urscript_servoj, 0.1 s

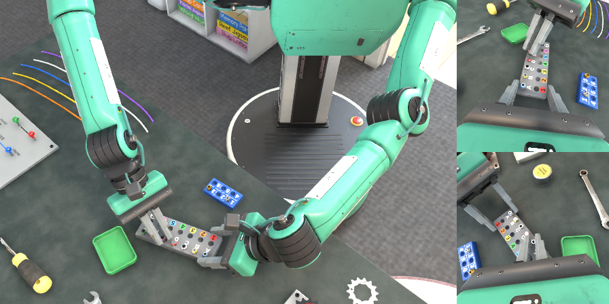R joints -45 127 19 98 -39 25 -37, 657 -388 36, 46 38 -80, 62 -78 -2, 10. L joints 75 -21 -55 26 -85 75 -74, 672 -289 20, -24 -72 -64, -95 33 -1, 60. Torso joints 414. Camera 1071 -228 861, -60 -3 -80, -2 100 -2
servoj([-0.7774, 2.2143, 0.3371, 1.7173, -0.6841, 0.4309, -0.6460]) # right
rq_move(232) # right
servoj([1.3094, -0.3598, -0.9577, 0.4529, -1.4898, 1.3157, -1.2850]) # left
rq_move(116) # left
set_torso([0.414])

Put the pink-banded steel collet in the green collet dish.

servoj([-0.7366, 2.2161, 0.3223, 1.7256, -0.6846, 0.4418, -0.6284]) # right
rq_move(255) # right
servoj([1.3086, -0.3579, -0.9578, 0.4564, -1.4898, 1.3156, -1.2833]) # left
rq_move(140) # left
